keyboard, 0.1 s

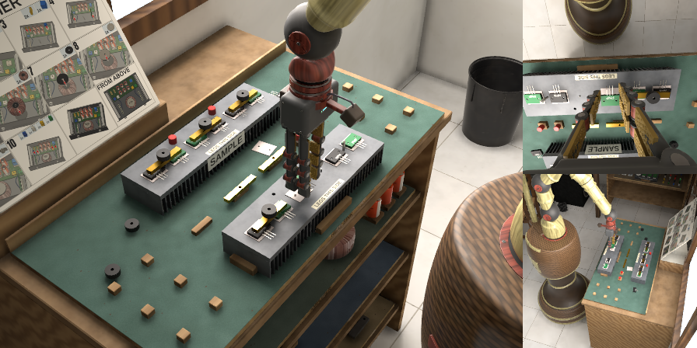R 62 779 864, -1 100 0, -61 0 -79, 35. Base. Camera 890, -1 67 74, 100 2 0

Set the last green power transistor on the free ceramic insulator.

> f2 x35
